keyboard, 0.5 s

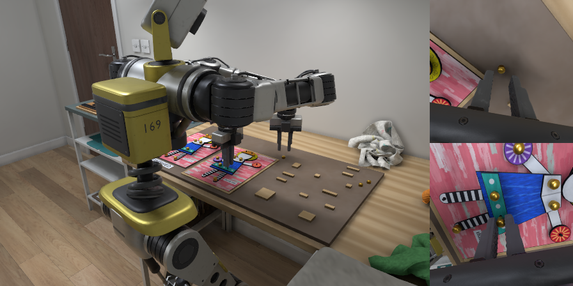R 30 499 983, 0 100 0, 66 0 75, 12. L 242 496 1086, 0 100 0, 98 0 -20, 24. Base. Camera 555, -1 40 92, 100 3 0

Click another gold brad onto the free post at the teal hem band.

R> a1 f9 x12 L> f30 w1
